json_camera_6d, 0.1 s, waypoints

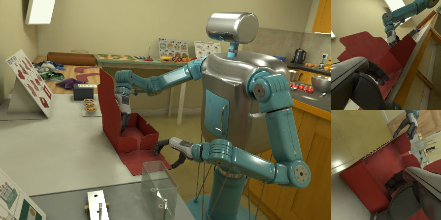R -211 71 1104, -43 87 25, 43 44 -79, 55, tips 15 12 125, 21 81 125, 4 83 125. L -3 178 905, -58 64 50, 66 73 -17, 54, tips 15 -12 124, 21 -81 125, 4 -81 125. Base. Camera 458, 10 -94 -31
{"right": {"position": [-0.211, 0.071, 1.104], "rotation": [0.794, 0.232, 0.562, 0.432, 0.436, -0.790], "gripper": 0.055, "thumb": [0.015, 0.012, 0.125], "index": [0.021, 0.081, 0.125], "middle": [0.004, 0.083, 0.125]}, "left": {"position": [-0.003, 0.178, 0.905], "rotation": [0.475, -0.231, 0.849, 0.659, 0.732, -0.170], "gripper": 0.054, "thumb": [0.015, -0.012, 0.124], "index": [0.021, -0.081, 0.125], "middle": [0.004, -0.081, 0.125]}, "base": [0.000, 0.000, 0.000]}

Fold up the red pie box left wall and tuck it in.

{"right": {"position": [-0.213, 0.085, 1.109], "rotation": [0.794, 0.222, 0.566, 0.425, 0.463, -0.778], "gripper": 0.060, "thumb": [0.015, 0.013, 0.124], "index": [0.024, 0.094, 0.125], "middle": [0.004, 0.083, 0.125]}, "left": {"position": [-0.025, 0.181, 0.895], "rotation": [0.474, -0.230, 0.850, 0.661, 0.730, -0.171], "gripper": 0.054, "thumb": [0.015, -0.012, 0.124], "index": [0.021, -0.081, 0.125], "middle": [0.004, -0.081, 0.125]}, "base": [0.000, 0.000, 0.000]}
